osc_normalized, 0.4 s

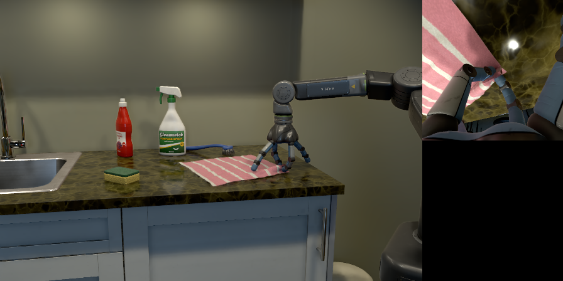R 522 -121 923, 0 0 -100, -90 44 0, 0, tips 0 -3 143, 112 0 130, 0 13 143, -112 0 130. Camera -27 1061 1263, 57 -80 -19, -82 -58 0

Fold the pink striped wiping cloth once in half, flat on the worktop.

[0.000, 0.000, 0.000, 0.000, 0.000, 0.000, 1.00, 0.000, 0.000, 0.000, 0.000, 0.000, 0.000, 0.000, 0.000, 0.000, 0.000, 0.000, 0.000]
